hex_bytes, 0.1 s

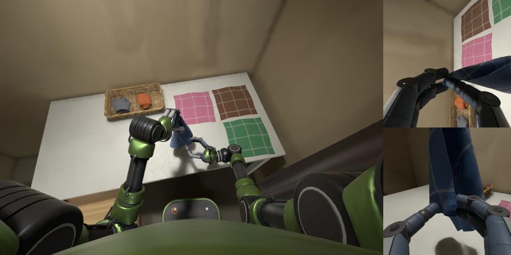R -10 831 342, -86 0 51, 51 0 86, 25, tips 0 -22 145, 12 21 146, -12 20 146. L -69 618 391, 30 44 84, 2 88 -47, 0, tips 0 5 142, 12 -6 145, -12 -4 144. Base. Head -3 62. Camera 1814, 0 88 47, 100 0 0

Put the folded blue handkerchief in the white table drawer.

800800800800800800D198007D981880082781880081880B800800800800800800FFF800800800800800800800800800800800800800800
